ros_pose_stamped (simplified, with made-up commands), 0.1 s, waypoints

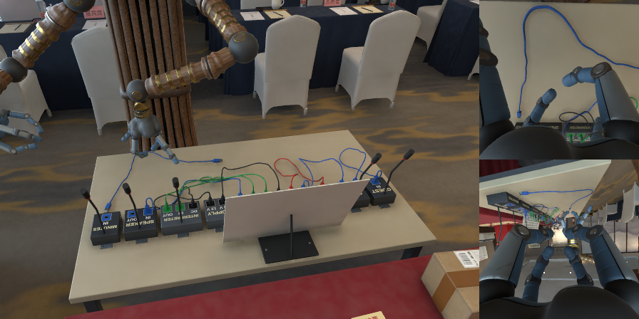R 526 -425 224, 9 90 -43, -59 40 70, 38, tips 0 -29 179, 29 0 179, 0 29 179, -29 0 179. L 498 -32 84, 0 0 -100, -72 69 0, 23, tips 0 22 163, 146 0 157, 0 -21 163, -145 0 158. Base. Camera 1773 102 965, -79 15 -60, 19 98 0
right_pose: {position: {x: 0.5258, y: -0.4254, z: 0.2242}, orientation: {x: -0.242, y: 0.810, z: 0.493, w: 0.205}}
right_gripper: {position: 0.0378}
right_thumb: {thumb_x: 0.0000, thumb_y: -0.0286, thumb_z: 0.1792}
right_index: {index_x: 0.0289, index_y: -0.0001, index_z: 0.1791}
right_middle: {middle_x: 0.0001, middle_y: 0.0288, middle_z: 0.1786}
right_ring: {ring_x: -0.0288, ring_y: -0.0002, ring_z: 0.1786}
left_pose: {position: {x: 0.4979, y: -0.0325, z: 0.0835}, orientation: {x: -0.392, y: 0.920, z: 0.001, w: 0.001}}
left_gripper: {position: 0.0234}
left_thumb: {thumb_x: 0.0000, thumb_y: 0.0216, thumb_z: 0.1628}
left_index: {index_x: 0.1461, index_y: 0.0002, index_z: 0.1575}
left_middle: {middle_x: 0.0000, middle_y: -0.0214, middle_z: 0.1626}
left_ring: {ring_x: -0.1455, ring_y: 0.0002, ring_z: 0.1581}
base: {forward: 0.0000, left: 0.0000, turn_left: 0.000}

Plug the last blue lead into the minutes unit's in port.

right_pose: {position: {x: 0.5258, y: -0.4252, z: 0.2242}, orientation: {x: -0.239, y: 0.811, z: 0.492, w: 0.205}}
right_gripper: {position: 0.0367}
right_thumb: {thumb_x: 0.0000, thumb_y: -0.0287, thumb_z: 0.1792}
right_index: {index_x: 0.0289, index_y: -0.0002, index_z: 0.1790}
right_middle: {middle_x: 0.0000, middle_y: 0.0281, middle_z: 0.1790}
right_ring: {ring_x: -0.0289, ring_y: -0.0002, ring_z: 0.1786}
left_pose: {position: {x: 0.5377, y: -0.0944, z: 0.0735}, orientation: {x: -0.285, y: 0.959, z: -0.001, w: 0.000}}
left_gripper: {position: 0.0232}
left_thumb: {thumb_x: 0.0000, thumb_y: 0.0217, thumb_z: 0.1627}
left_index: {index_x: 0.1461, index_y: 0.0002, index_z: 0.1570}
left_middle: {middle_x: 0.0000, middle_y: -0.0215, middle_z: 0.1626}
left_ring: {ring_x: -0.1460, ring_y: 0.0003, ring_z: 0.1581}
base: {forward: -0.0001, left: -0.0005, turn_left: 0.000}
